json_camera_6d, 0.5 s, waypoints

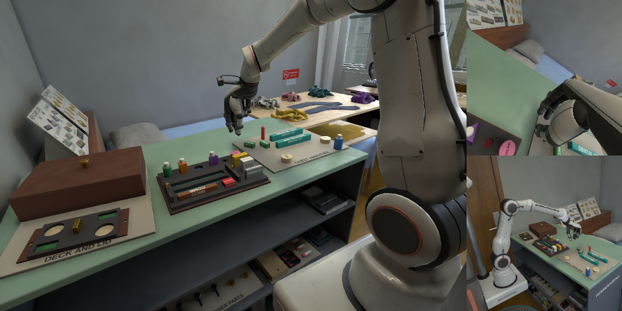R 10 -104 923, 4 90 44, -37 -40 84, 20, tips 21 46 177, 33 88 178, 9 87 178, -15 57 94, -30 56 85. Base. Camera 419, -5 -90 -44
{"arm": {"position": [0.010, -0.104, 0.923], "rotation": [-0.927, 0.200, -0.316, -0.372, -0.397, 0.839], "gripper": 0.020, "thumb": [0.021, 0.046, 0.177], "index": [0.033, 0.088, 0.178], "middle": [0.009, 0.087, 0.178], "ring": [-0.015, 0.057, 0.094], "little": [-0.030, 0.056, 0.085]}, "base": [0.000, 0.000, 0.000]}

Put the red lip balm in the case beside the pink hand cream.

{"arm": {"position": [0.132, -0.154, 1.020], "rotation": [-0.929, 0.212, -0.305, -0.367, -0.408, 0.836], "gripper": 0.020, "thumb": [0.022, 0.046, 0.176], "index": [0.033, 0.088, 0.178], "middle": [0.009, 0.087, 0.178], "ring": [-0.014, 0.057, 0.094], "little": [-0.030, 0.056, 0.084]}, "base": [0.000, 0.000, 0.000]}
